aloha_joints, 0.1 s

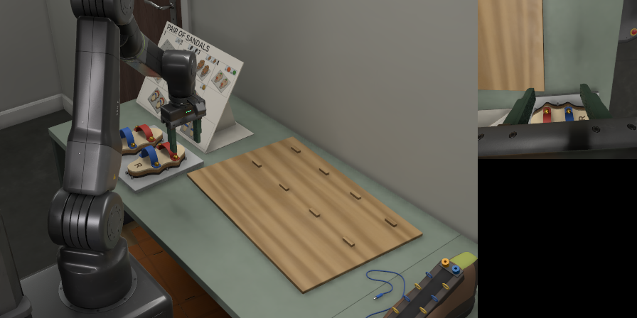R joints -41 36 92 0 52 129, 457 256 172, 1 1 -100, -100 -2 -1, 65. Torso joints 496. Base. Camera -298 -968 1071, 50 66 -55, 79 -61 -1
[-0.709, 0.623, 1.602, 0.004, 0.907, 2.259, 0.59, 0.496, 0.000, 0.000, 0.000]

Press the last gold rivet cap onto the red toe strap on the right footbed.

[-0.695, 0.601, 1.627, 0.002, 0.912, 2.247, 0.95, 0.496, 0.000, 0.000, 0.000]
